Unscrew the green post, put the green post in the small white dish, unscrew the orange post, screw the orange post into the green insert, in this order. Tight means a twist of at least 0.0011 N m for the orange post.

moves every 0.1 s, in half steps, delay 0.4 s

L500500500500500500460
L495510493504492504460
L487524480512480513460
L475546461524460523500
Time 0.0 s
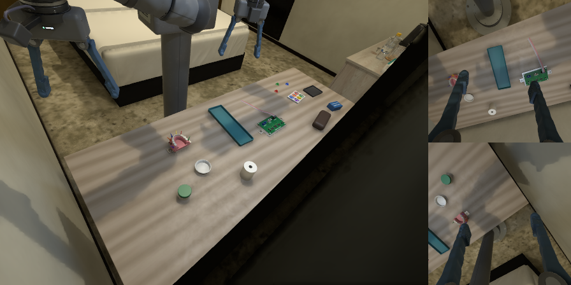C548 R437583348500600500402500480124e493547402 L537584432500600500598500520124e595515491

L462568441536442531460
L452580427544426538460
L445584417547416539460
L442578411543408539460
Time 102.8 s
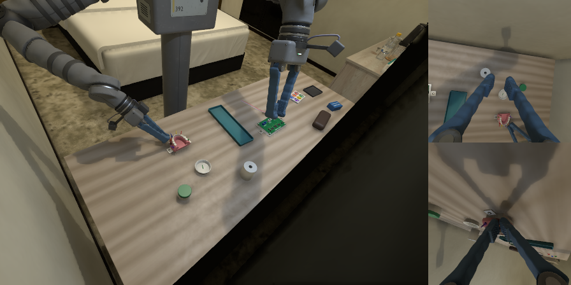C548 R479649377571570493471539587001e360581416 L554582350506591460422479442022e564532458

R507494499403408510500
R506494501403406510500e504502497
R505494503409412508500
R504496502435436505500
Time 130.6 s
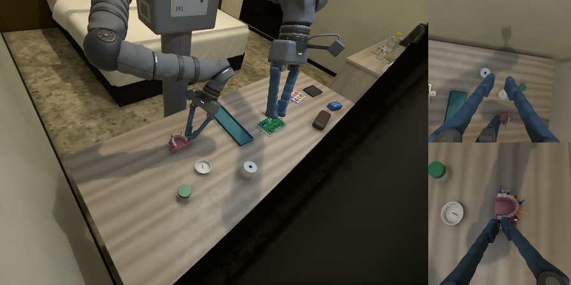C548 R500646381470589465421498562006e442571379 L554582350506591460422479442022e563532458

hold
R500500500
hold
hold
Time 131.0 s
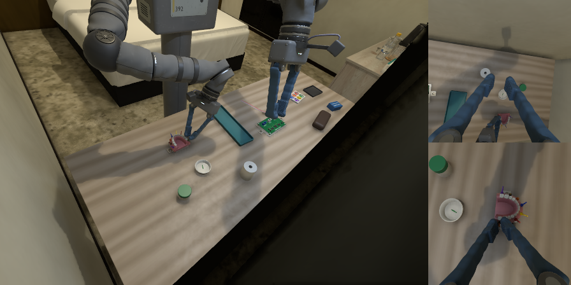C548 R500647381470588464419496559006e442572380 L554582350506591460422479442022e563532458

hold
hold
hold
hold
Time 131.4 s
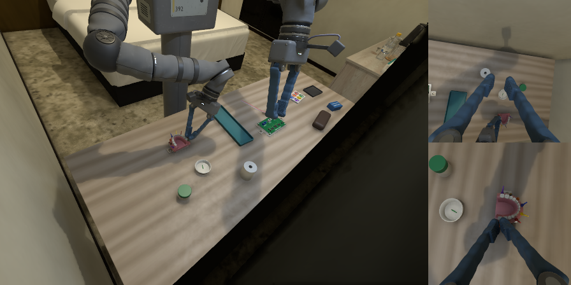C548 R500647381470588464419496559001e442572380 L554582350506591460422479442022e563532458

hold
hold
hold
R500500500487542482500
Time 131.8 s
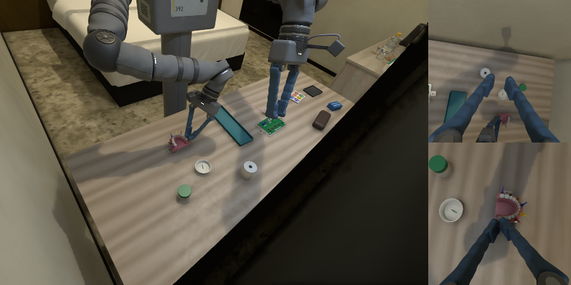C548 R500647381470588464419496559001e442572380 L554582350506591460422479442022e563532458

R502500501472582466500e504486497
R500500500462612454500e506480496
R500500500460622451500
R500500500458626450500
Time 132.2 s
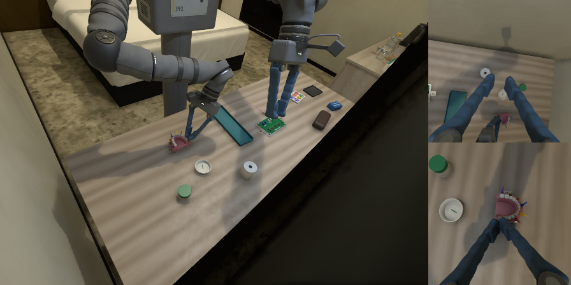C548 R500647381470588464420496560001e441572380 L554582350506591460422479442022e563532458

R500500500456626449500
R500500500456626449500
R500500500458626450500
R500500500458626450500
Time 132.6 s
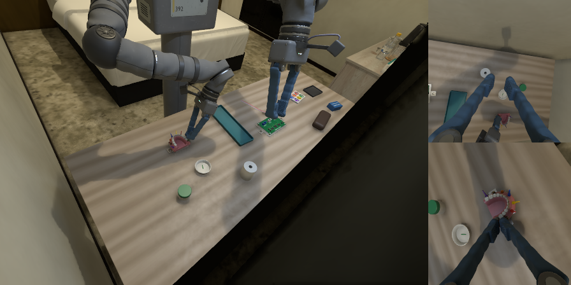C548 R500647381470589465473528592001e442569379 L554582350506591460422479442022e563532458

R500500500458626450500
R500500500456626449500
R500498500456626449500e510478498
R500498500458626450500
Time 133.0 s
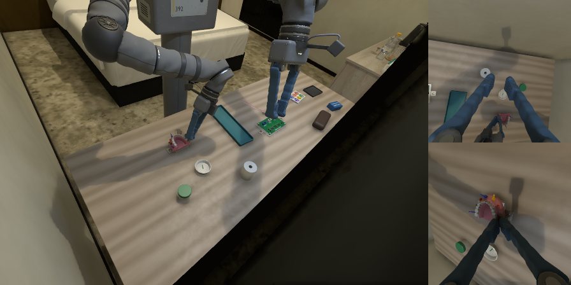C548 R500647381470589465558546567001e445563378 L554582350506591460422479442022e563532458

R500500500458626450500
R500498500458626450500
R500498500456626449500
R500498500456626449500
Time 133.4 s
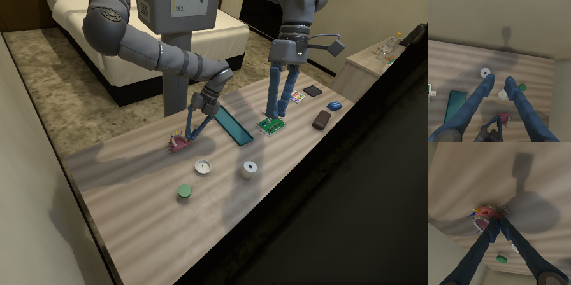C548 R500647381470588464595531496001e446558378 L554582350506591460422479442022e563532458

R500498500458626450500
R500498500458626450500
R500498500458626450500
R500498500458626450500e510478503
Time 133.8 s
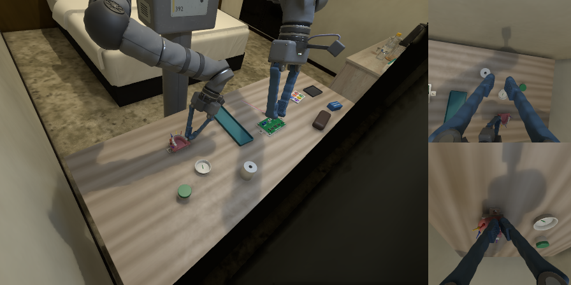C548 R500647381470588464569494428001e449554378 L554582350506591460422479442022e563532458

R499498502459626448500
R499498502457626447500
R499498502456626449500
R499498502458626450500
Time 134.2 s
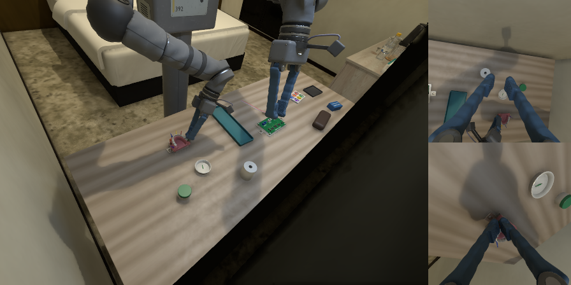C548 R500647381470588464508465407001e451550378 L554582350506591460422479442022e563532458

R500498500458626450500
R500498500459626448500
R500498500460620451500
R500498500472586466500
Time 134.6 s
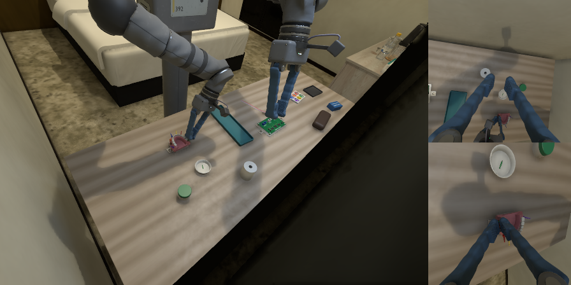C548 R500647381470588464435454440001e453546379 L554582350506591460422479442022e563532458

R499498502485546481500
hold
hold
hold
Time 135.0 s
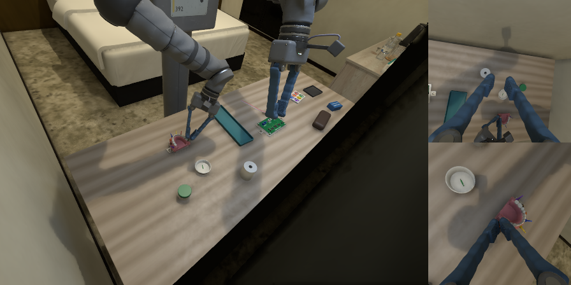C548 R500647381470589465405474516001e456540380 L554582350506591460422479442022e563532458

hold
R501496503
R503494504500500500510
R503494504500500500506
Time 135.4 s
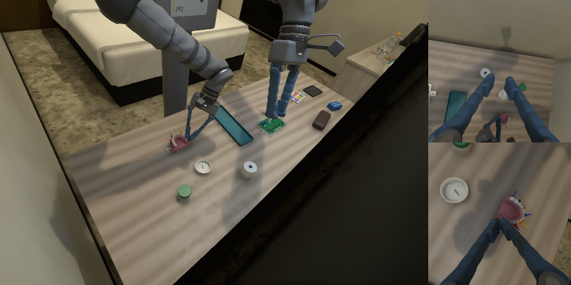C548 R500647381470589465405478524001e456540380 L554582350506591460422479442022e563532458

hold
hold
hold
hold
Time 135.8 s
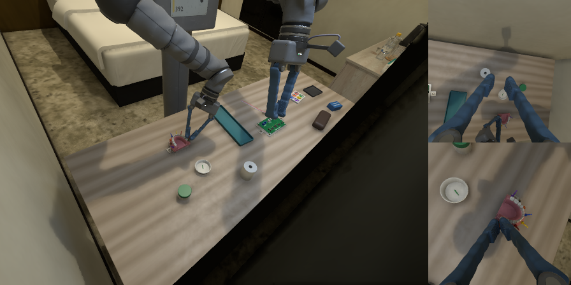C548 R500647381470589465406478524002e456540380 L554582350506591460422479442022e563532458

R502498501503492504500
R500498500513460518500e493514496
R500498500526422533500
R498500499536394545500
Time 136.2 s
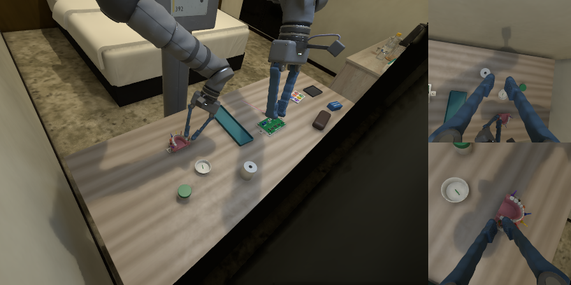C548 R500646381470589465405478524012e456539380 L554582350506591460422479442022e563532458

R500500500541382547500
R500500500541378547500
R500500500540376549500
R500502500540376549500
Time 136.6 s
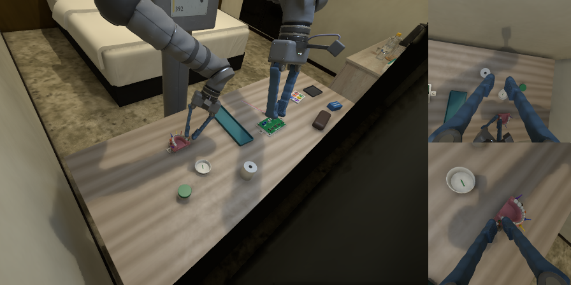C548 R500646381470588465408463486012e455542379 L554582350506591460422479442022e563532458

R500500500542376550500
R500500500542378550500
R500500500542378550500e486532497
R500500500540378549500
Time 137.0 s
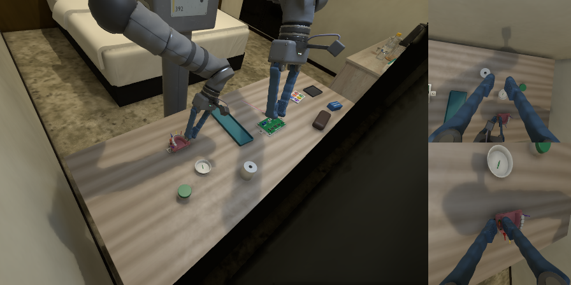C548 R500646381470589464447454429012e453545379 L554582350506591460422479442022e563532458

R498502499540376549500
R498500499540376549500
R500500500540376549500
R500500500542378550500
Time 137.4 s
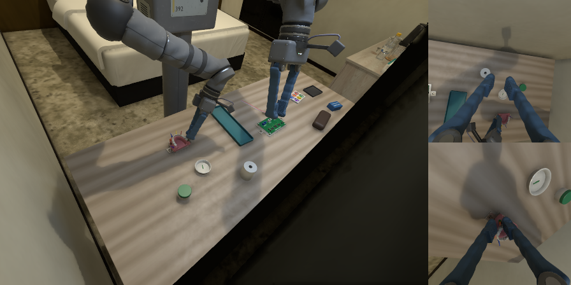C548 R500646382470589465530474408012e450551378 L554582350506591460422479442022e564532458

R500500500540378549500
R500500500540378549500
R500502500540376549496
R501500498542376550500e486532502
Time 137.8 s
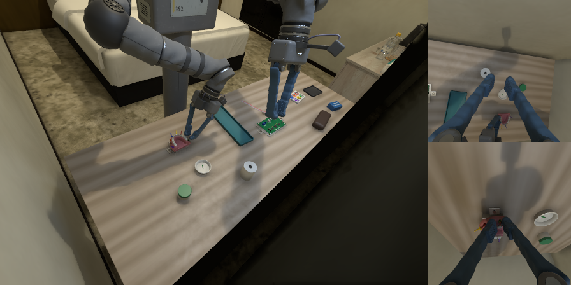C548 R500646381470588465582505443012e448554378 L554582350506591460422479442022e564532458

R500502500542376550500
R500500500542378550500
R500502500540378549500
R498502499540378549500
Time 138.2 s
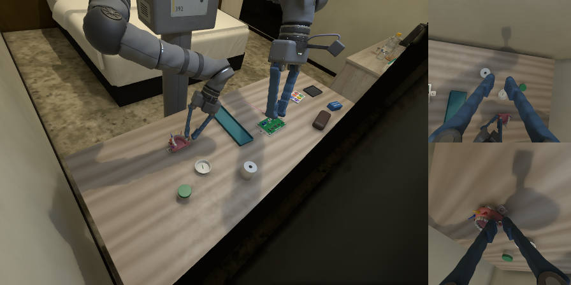C548 R500646381470588464591537515012e447558378 L554582350506591460422479442022e563532458

R499502497543376548500
R500500500543376548500
R501500498539384546500
R498504499528418534500
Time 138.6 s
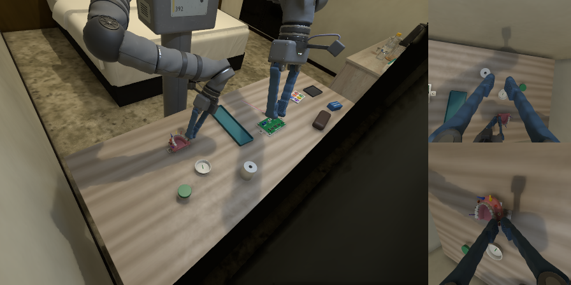C548 R500646381469588464543546578006e445564378 L554582350506591460422479442022e563532458

R499504497513456518500
R498504499
hold
hold
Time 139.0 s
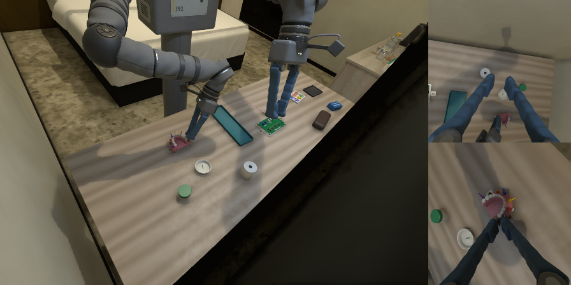C548 R500646381470589465470526592006e443568379 L554582350506591460422479442022e563532458

hold
R500500500500500500494
hold
hold
hold
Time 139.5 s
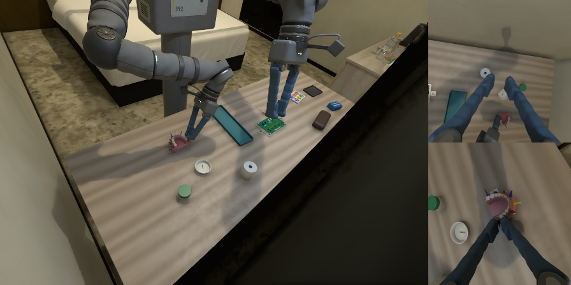C548 R500647381470588464458521588006e442570379 L554582350506591460422479442022e563532458

hold
hold
R500500500
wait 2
R500500500487540485500e500498500
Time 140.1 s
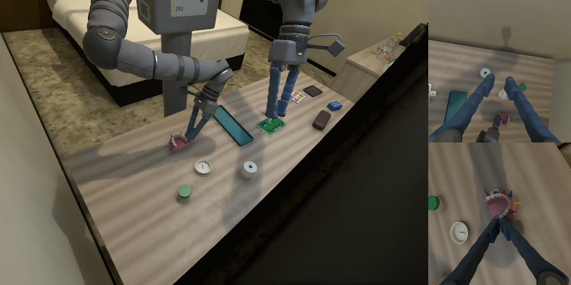C548 R500647381470588464458521588001e442570379 L554582350506591460422479442022e563532458

R500500500474580467500
R500500500462610454500
R500500500459620453500
R500500500459622453500
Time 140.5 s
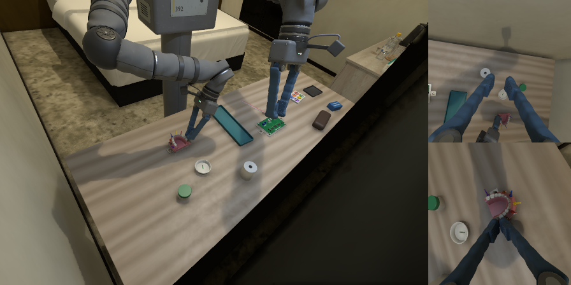C548 R500647381470588464459522589001e442570379 L554582350506591460422479442022e563532458

R500500500460622451500
R500500500458622450500
R500500500458622450500
R500500500458624450500
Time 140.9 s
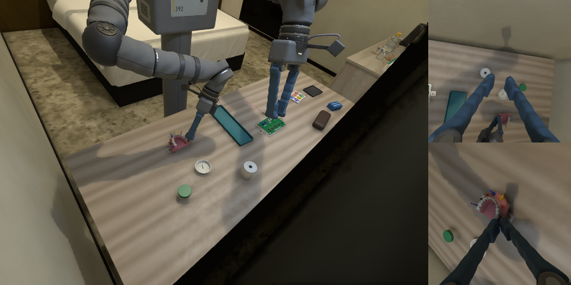C548 R500647381470588464524543587001e443567379 L554582350506591460422479442022e563532458

R500500500460624451500e510478498
R500500500460624451500e509480500
R500500500460622451500
R500500500457622452500
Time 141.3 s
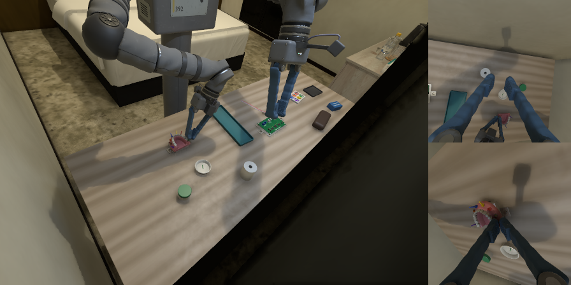C548 R500647381470588464583542535001e445562378 L554582350506591460422479442022e563532458

R500500500457622452500
R500500500460624451500
R500500500460624451500
R498500499460624451500
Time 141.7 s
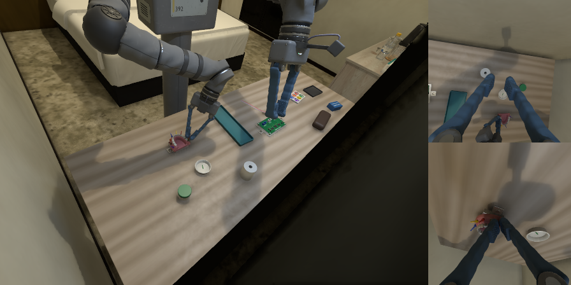C548 R500647381470589465591515461001e446558378 L554582350506591460422479442022e563532458

R500500500458622450500
R500500500458622450500e510478503
R499500502458622450500e510480503
R500500500460624451500
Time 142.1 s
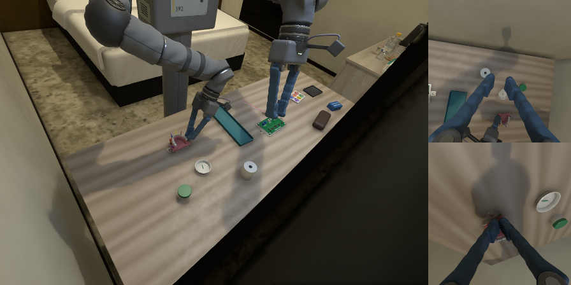C548 R500647381470588465532474409001e450552378 L554582350506591460422479442022e563532458

R500500500460624451500
R500500500460624451500
R500498500458622450500
R499498502458622450500
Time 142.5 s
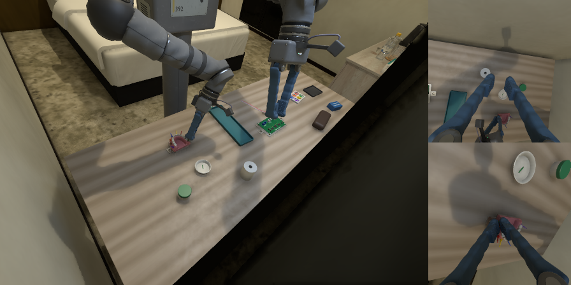C548 R500647381470588464457454423001e452548378 L554582350506591460422479442022e563532458

R499498502461616454500
R500498500472582466500
R500498500485544481500
hold
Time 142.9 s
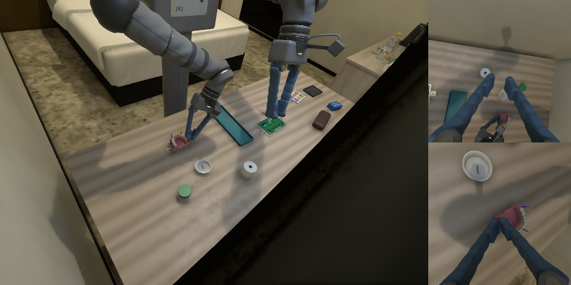C548 R500647381470588464408463485001e454543379 L554582350506591460422479442022e563532458

hold
hold
hold
R501496503
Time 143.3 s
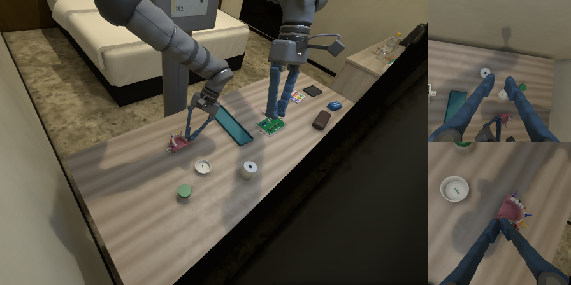C548 R500647381470589464405477523001e456541380 L554582350506591460422479442022e563532458

R503494504500500500510
R503494504500500500506
hold
hold
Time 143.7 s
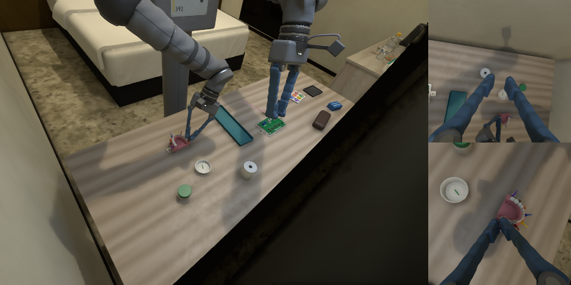C548 R500647381470589464405478524001e456541380 L554582350506591460422479442022e563532458

hold
hold
hold
R500500500
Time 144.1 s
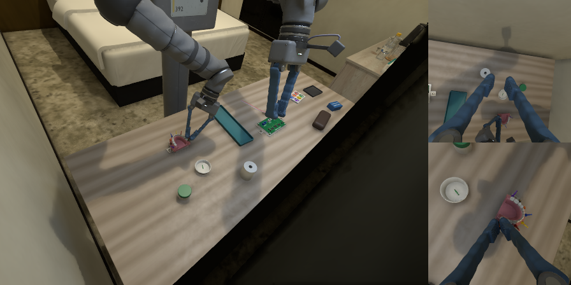C548 R500647381470589464405478524005e456541380 L554582350506591460422479442022e563532458

R500498500503494504500
R500498500513460518500e493514496
R500498500528420534500
R500500500538392546500
R500500500540380549500
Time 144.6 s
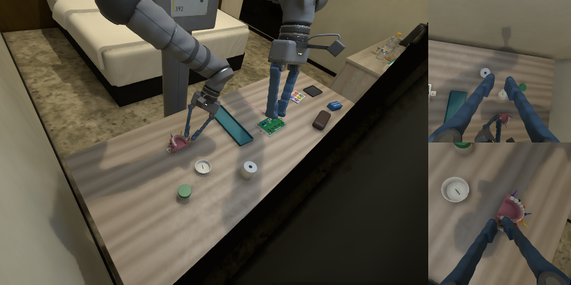C548 R500647381470589464405477523012e456540380 L554582350506591460422479442022e563532458

R500500500542376550500
R500500500543376553500
R500500500543376553500
R500502500543376553500
